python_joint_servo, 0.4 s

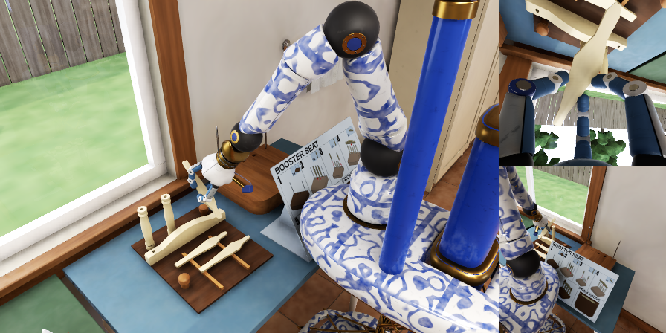R joints -82 21 -44 133 58 -3 -96, 443 256 227, 57 15 -81, 6 97 23, 31, tips 0 -29 147, 17 11 145, -18 11 145. Torso joints 577. Base. Camera -248 779 867, 58 -60 -55, -73 -68 -3
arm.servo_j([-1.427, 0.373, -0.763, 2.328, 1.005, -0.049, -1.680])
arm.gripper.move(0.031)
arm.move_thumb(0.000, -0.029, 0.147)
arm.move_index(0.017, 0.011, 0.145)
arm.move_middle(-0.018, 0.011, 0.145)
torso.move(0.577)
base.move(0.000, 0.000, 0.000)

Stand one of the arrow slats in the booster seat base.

arm.servo_j([-1.342, 0.318, -0.695, 2.323, 1.155, -0.328, -1.330])
arm.gripper.move(0.016)
arm.move_thumb(0.000, -0.018, 0.143)
arm.move_index(0.018, 0.004, 0.144)
arm.move_middle(-0.019, 0.005, 0.144)
